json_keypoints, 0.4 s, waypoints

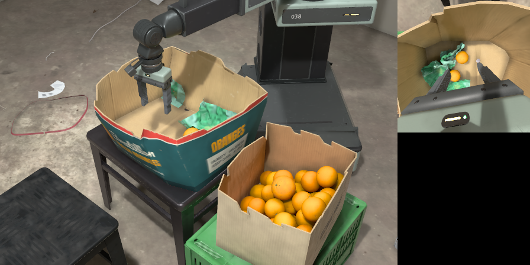R 512 -552 627, 0 0 -100, -50 -86 0, 76. Camera 1711 -391 1563, -75 -2 -66, 0 100 -3
{"arm": {"points": [512.4, -551.6, 747.1, 536.5, -510.4, 626.9, 487.8, -593.6, 627.3]}}

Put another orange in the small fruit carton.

{"arm": {"points": [512.4, -551.6, 649.4, 536.4, -510.4, 529.2, 487.8, -593.6, 529.6]}}
